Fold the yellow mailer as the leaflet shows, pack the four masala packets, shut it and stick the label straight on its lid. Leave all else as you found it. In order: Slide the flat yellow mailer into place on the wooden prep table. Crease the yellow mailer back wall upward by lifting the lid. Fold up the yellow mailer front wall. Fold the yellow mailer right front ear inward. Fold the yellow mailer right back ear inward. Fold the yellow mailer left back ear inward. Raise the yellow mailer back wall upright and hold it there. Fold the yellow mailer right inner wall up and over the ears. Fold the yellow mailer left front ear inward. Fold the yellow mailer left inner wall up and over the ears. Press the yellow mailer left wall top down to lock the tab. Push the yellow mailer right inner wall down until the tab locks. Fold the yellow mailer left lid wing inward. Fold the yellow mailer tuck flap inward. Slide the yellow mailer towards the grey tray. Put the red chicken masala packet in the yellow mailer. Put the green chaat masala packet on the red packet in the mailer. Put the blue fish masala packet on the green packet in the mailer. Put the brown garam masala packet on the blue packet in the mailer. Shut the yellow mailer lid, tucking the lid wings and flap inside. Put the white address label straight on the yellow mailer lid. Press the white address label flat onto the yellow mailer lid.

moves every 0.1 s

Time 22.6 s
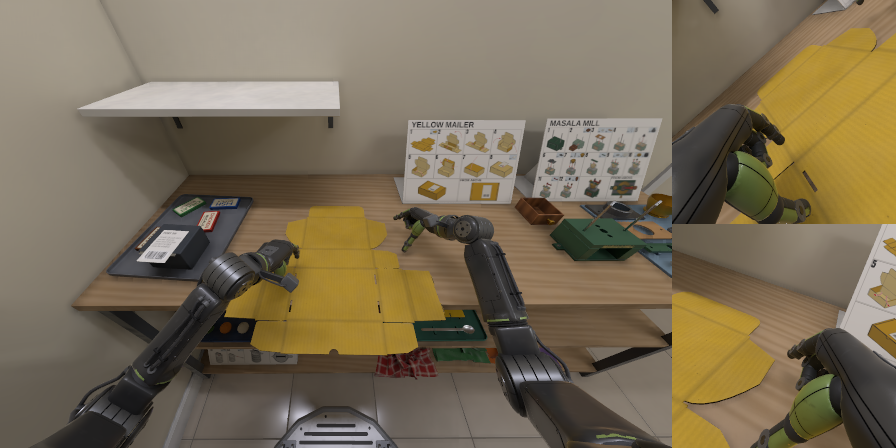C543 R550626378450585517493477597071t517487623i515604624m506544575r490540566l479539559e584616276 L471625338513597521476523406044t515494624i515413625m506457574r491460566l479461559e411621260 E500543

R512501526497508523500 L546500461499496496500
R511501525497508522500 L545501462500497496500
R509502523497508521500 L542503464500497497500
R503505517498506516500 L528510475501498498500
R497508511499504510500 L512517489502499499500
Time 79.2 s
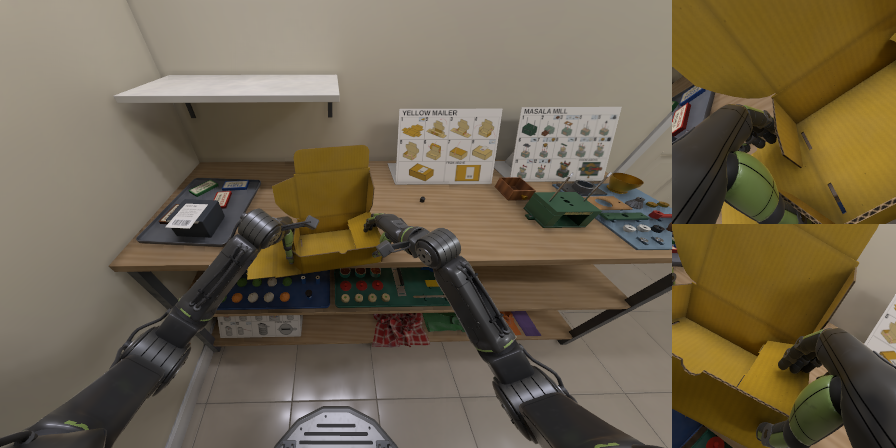C543 R524618360468590529477463590064t515506624i521582625m504587625r489595620l472581609e584620270 L467625362511599508514506401085t513504624i521404626m504404625r487403622l473406607e420613283 E500543

L533500507502501489500
L535501506502501489500t504500500i501499500
L534501506502500489500t505500501
L524500505501500492500
L511500502t503501500m501498500
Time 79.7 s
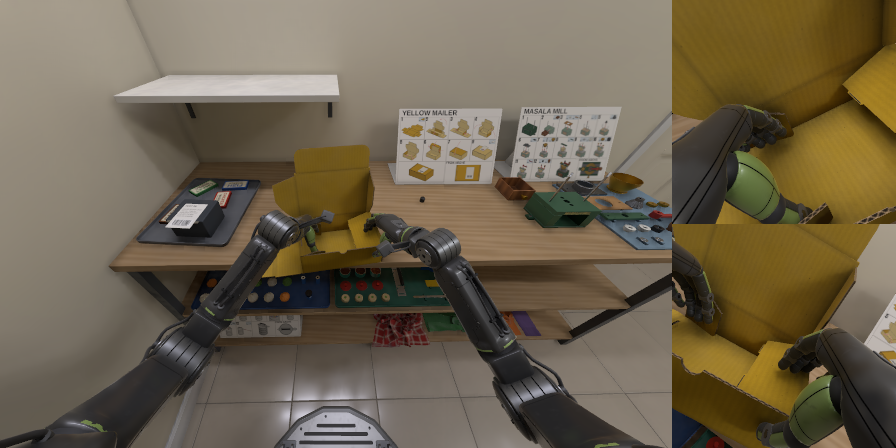C543 R524618360468590529477463590064t516506624i521582625m504587625r489595620l472581609e583620270 L484625365529595511514507401083t516503625i521404626m504405625r487403622l473406607e430615283 E500543

L502500501
hold
hold
Lt500501500m500498500
L500500501t499501500
L500501502
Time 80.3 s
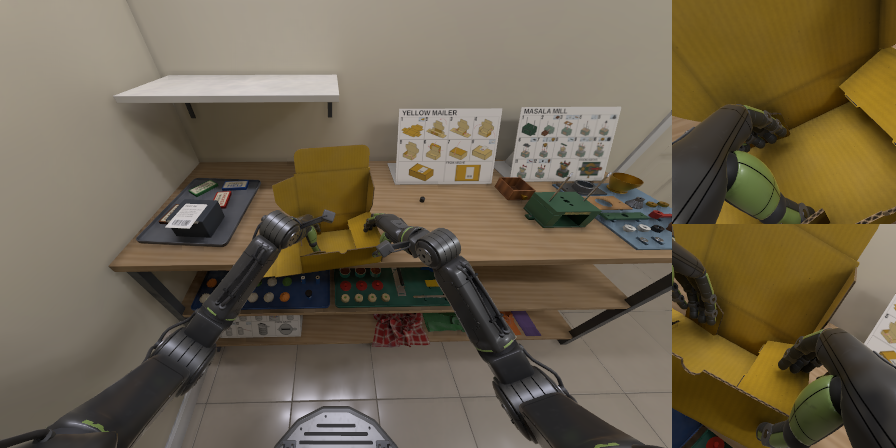C543 R524618360468590529477463590064t516506624i521582625m504587625r489595620l472581609e584620270 L484625366530595511514507401084t517503625i521404626m504404626r487403622l473406607e430615283 E500543

hold
Lt499501500
Lm500499499
Lt498501499
L496497500t498503499i500498500m500496499r500498500l499495498
L482487498500502500500
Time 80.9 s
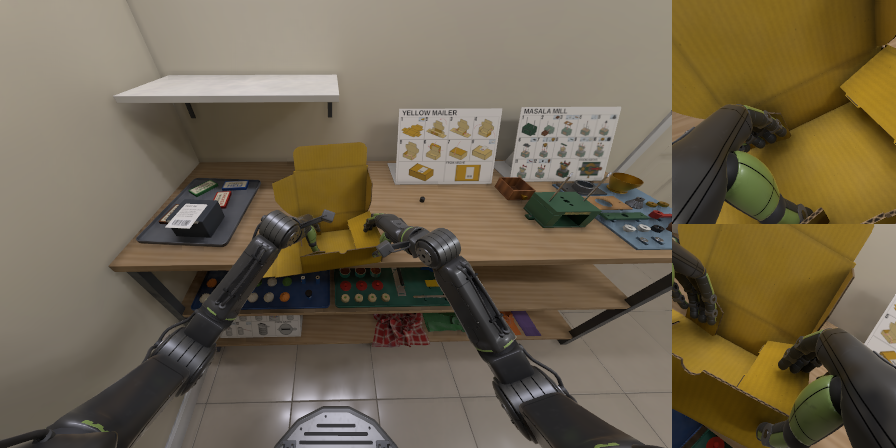C543 R524618360468590529477463590064t516506624i521582625m504587625r489595620l472581609e583620270 L484625366530595511514507401084t515503624i521404626m504404625r487403622l473406607e429615283 E500543

L469476495502505500500t500504500m499496500r500499500
L463466494504511500500t500503500e462486498
L463463492507517501500
L463470489511522501500t501499500m500501500
L464483484515525501500t501498500m501502500
